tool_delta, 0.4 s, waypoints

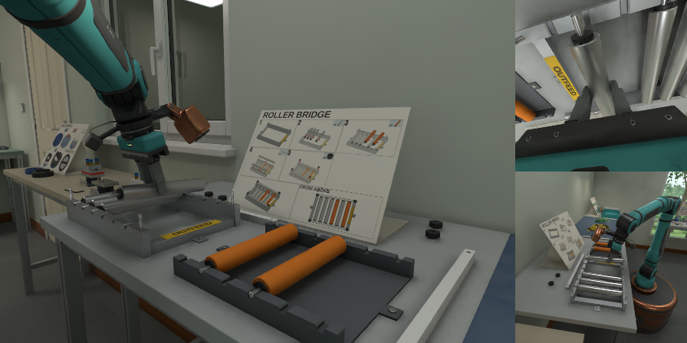R -219 150 701, 18 96 21, -74 -1 67, 31. Camera 248, 0 16 99, 100 1 0

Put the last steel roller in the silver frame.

R504504514500500500469
